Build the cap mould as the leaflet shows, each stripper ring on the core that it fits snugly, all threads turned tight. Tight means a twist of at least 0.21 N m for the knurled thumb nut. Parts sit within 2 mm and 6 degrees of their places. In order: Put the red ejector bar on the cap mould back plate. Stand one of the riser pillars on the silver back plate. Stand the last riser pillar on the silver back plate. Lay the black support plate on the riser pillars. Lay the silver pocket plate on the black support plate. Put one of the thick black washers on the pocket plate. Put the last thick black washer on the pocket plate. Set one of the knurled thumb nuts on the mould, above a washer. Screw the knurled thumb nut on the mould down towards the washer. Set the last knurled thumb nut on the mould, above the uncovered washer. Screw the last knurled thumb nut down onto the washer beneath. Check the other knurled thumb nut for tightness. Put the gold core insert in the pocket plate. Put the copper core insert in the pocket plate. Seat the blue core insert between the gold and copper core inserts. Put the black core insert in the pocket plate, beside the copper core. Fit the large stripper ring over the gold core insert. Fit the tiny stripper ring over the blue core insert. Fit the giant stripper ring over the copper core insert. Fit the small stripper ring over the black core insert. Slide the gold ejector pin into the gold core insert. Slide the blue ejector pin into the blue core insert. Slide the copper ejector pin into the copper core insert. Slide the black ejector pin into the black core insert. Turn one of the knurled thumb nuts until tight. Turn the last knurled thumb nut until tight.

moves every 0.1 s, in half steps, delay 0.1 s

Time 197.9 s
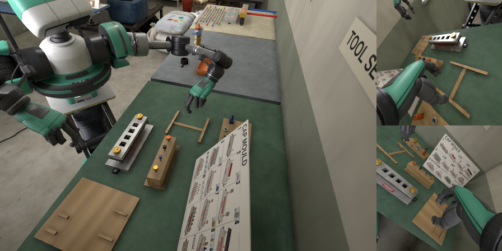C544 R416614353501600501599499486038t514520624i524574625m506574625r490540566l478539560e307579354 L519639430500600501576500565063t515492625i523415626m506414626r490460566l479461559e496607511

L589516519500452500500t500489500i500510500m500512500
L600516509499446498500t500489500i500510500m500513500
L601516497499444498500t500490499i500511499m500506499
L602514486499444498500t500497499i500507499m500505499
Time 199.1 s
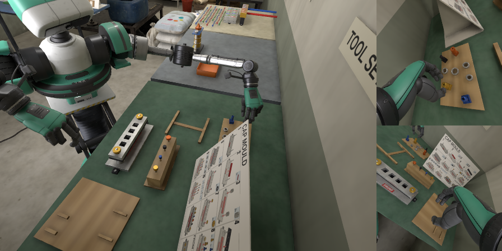C544 R416614354501600500599499486038t514520624i524574625m506574625r490540566l478539560e308579354 L573651426499600500482499598015t516466622i523436624m506436624r490460564l479461558e500612489

L504506498m500494502
Ll500500501
Li500499501
hold
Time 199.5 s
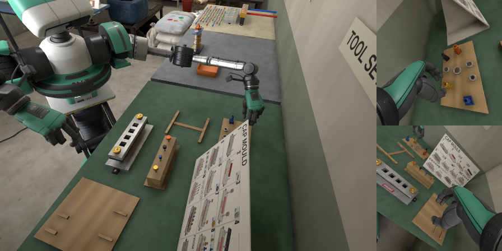C544 R416614354501600501599499486038t514520624i524574625m506574625r490540566l478539560e308579354 L574653425500600500480500598030t515476624i524430626m506431625r490460566l479461560e500612489

hold
hold
L498514501
L496528500498500501500
L496530500
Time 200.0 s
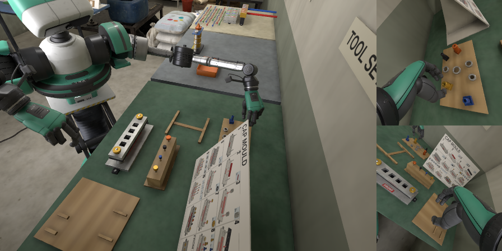C544 R416614354501600501599499486038t514520624i524574625m506574625r490540566l478539560e308579354 L574657425499600500480500598030t515476624i524430626m506431625r490460566l479461560e500613490

L498524501
L500514500
hold
hold
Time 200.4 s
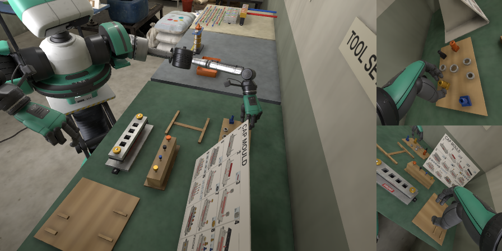C544 R416614354501600501599499486038t514520624i524574625m506574625r490540566l478539560e308579354 L574659425499600499480500598030t515476624i524431626m506431625r490460566l479461560e500615490

Lt500498501i500504500m500503500
Lt500496501i500506500m500505500
Lt500495500i500506500m500505500
Lt500494500i500507500m500506500
Lt500494500i500507500m500506500
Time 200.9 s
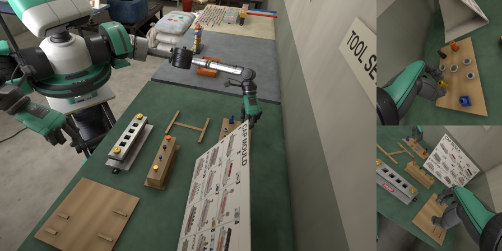C544 R416614354501600501599499486038t514520624i524574625m506574625r490540566l478539560e308579354 L574659425499600499480500598021t515472625i524436626m506436626r490460566l479461560e500615490

Li500507500m500506500
Lt500495500i500507500m500506500
Lt500498499i500504499m500501499
Lt500493498i499503498m500502498l500500499
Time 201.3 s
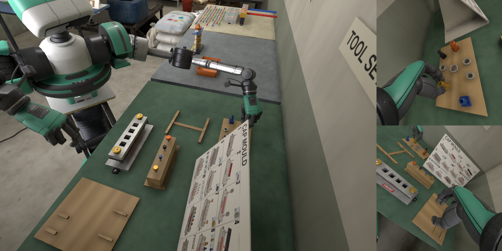C544 R416614354501600501599499486038t514520624i524574625m506574625r490540566l478539560e308579354 L574659425499600499480500598011t515469625i524443627m507441626r490460566l479461560e500615490

Lt501489496i498504497m499504497r500500497l500500498
Lt501488496l501500497
Lt501491498i499504499r500500497
Lr500500497l501499497
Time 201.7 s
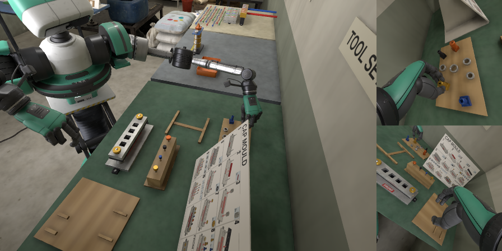C544 R416614354501600501599499486038t514520624i524574625m506574625r490540566l478539560e308579354 L574659425499600499480500598010t515467624i524443625m506441625r490460563l479461557e500615490

Lr500500497
Lr500500497l500500498
L498498501r500500497l500500498e498492510
L493490499
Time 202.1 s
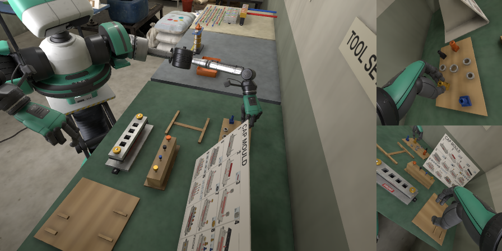C544 R416614354501600501599499486038t514520624i524574625m506574625r490540566l478539560e308579354 L573659425499600499480500598010t515467625i524443626m506441625r490460560l479460555e500614490

L484478499499504498500
L460472495499512498500t500492497r500499498l500499498
L435468494500520500500
L416464492501526502500t500491497i499505498
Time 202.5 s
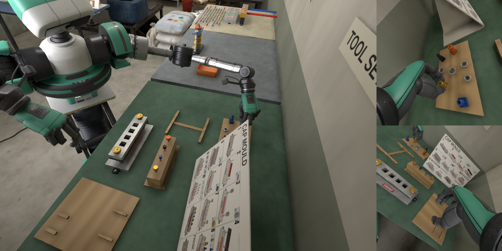C544 R416614354501600501599499486038t514520624i524574625m506574625r490540566l478539560e308579354 L567655424500600499486501599010t516467624i524443626m506441625r490460558l479460552e499613498

L404462491501530502500t500490497i499506498m500505498r500499499l500499499
L399464489499530503500t500489497m500506498
L398468488499530503500r499499499
L396472488501528502500r499498499
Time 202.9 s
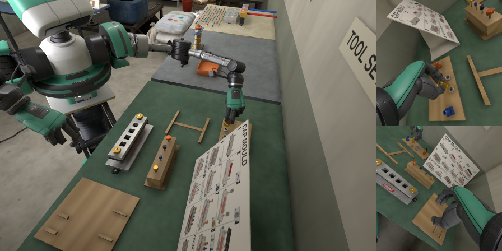C544 R416614354501600501599499486038t514520624i524574625m506574625r490540566l478539560e308579354 L547647422500600500508500600009t515466624i524444625m506441625r490459557l478458551e497609508

L395476487501526502500
L395480485499524503500
L395486485499522503500
L395488485500522500500
